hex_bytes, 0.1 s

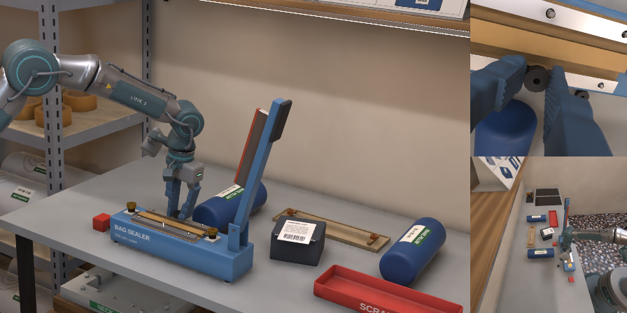R -119 758 1659, -10 99 7, -82 -12 57, 23. Base. Camera 854, 1 34 94, 100 -4 0

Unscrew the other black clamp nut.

8227FE8007FA856556FEB800800800
